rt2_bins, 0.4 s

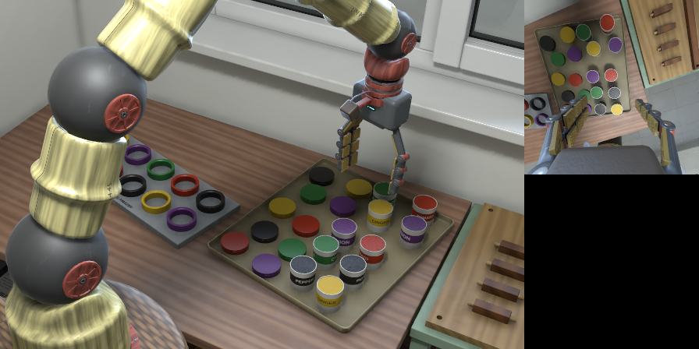R 645 -42 252, -2 0 -100, 0 -100 0, 95. Base. Camera -318 -705 1117, 57 56 -60, 71 -70 2

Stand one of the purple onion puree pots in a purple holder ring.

0 187 120 83 129 127 128 136 128 128 128
